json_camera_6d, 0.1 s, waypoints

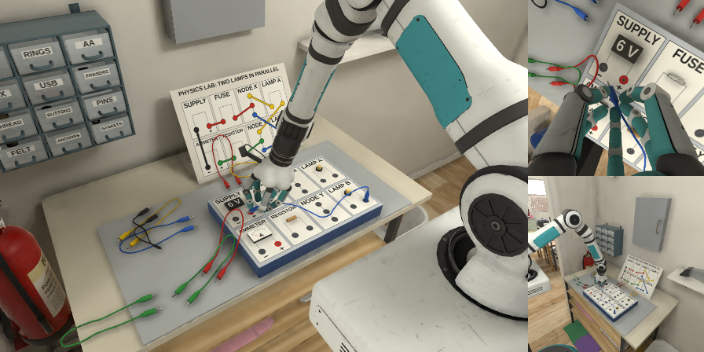R -6 75 1023, -30 76 57, 94 15 30, 19, tips 0 -28 150, 20 -6 142, 8 10 149, -8 9 149, -20 -7 142. Base. Camera 811, 1 -77 -63
{"arm": {"position": [-0.006, 0.075, 1.023], "rotation": [-0.143, -0.630, 0.764, 0.944, 0.146, 0.297], "gripper": 0.019, "thumb": [0.000, -0.028, 0.150], "index": [0.020, -0.006, 0.142], "middle": [0.008, 0.010, 0.149], "ring": [-0.008, 0.009, 0.149], "little": [-0.020, -0.007, 0.142]}, "base": [0.000, 0.000, 0.000]}

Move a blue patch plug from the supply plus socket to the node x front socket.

{"arm": {"position": [-0.006, 0.075, 1.023], "rotation": [-0.157, -0.625, 0.764, 0.941, 0.141, 0.309], "gripper": 0.015, "thumb": [0.000, -0.022, 0.147], "index": [0.015, -0.005, 0.143], "middle": [0.008, 0.010, 0.149], "ring": [-0.007, 0.008, 0.149], "little": [-0.016, -0.005, 0.144]}, "base": [0.000, 0.000, 0.000]}
